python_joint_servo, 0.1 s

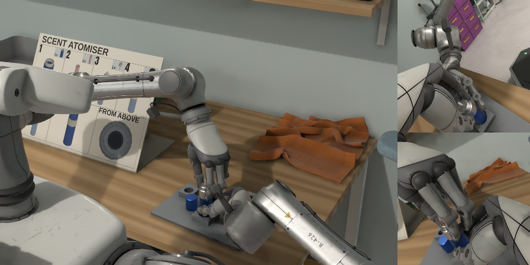R joints 44 51 -47 122 -149 46 -68, 568 -1 45, 13 85 -51, 99 -15 0, 11, tips 15 31 134, 16 68 135, 7 48 67, -11 46 60. L joints 79 42 -61 101 115 -73 -46, 569 5 87, 0 1 -100, 46 89 1, 26, tips 15 -29 134, 26 -72 136, 7 -71 136, -11 -44 66. Torso joints 539. Camera -372 -554 816, 75 46 -47, 52 -86 -1
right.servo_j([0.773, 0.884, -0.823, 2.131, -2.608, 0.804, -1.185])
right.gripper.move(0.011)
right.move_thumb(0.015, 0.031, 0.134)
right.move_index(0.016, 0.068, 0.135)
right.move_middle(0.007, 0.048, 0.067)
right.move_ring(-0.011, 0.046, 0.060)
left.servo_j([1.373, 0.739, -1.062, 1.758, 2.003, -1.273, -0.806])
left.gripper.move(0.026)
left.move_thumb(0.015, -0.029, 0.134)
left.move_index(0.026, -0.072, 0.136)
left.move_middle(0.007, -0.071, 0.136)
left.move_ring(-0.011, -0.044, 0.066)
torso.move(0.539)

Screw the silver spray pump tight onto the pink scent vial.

right.servo_j([0.773, 0.884, -0.823, 2.130, -2.609, 0.802, -1.186])
right.gripper.move(0.000)
right.move_thumb(0.016, 0.067, 0.119)
right.move_index(0.023, 0.035, 0.119)
right.move_middle(0.007, 0.048, 0.068)
right.move_ring(-0.011, 0.045, 0.061)
left.servo_j([1.370, 0.854, -1.148, 1.974, 1.727, -1.004, -0.245])
left.gripper.move(0.031)
left.move_thumb(0.015, -0.026, 0.134)
left.move_index(0.025, -0.076, 0.136)
left.move_middle(0.007, -0.075, 0.136)
left.move_ring(-0.011, -0.044, 0.067)
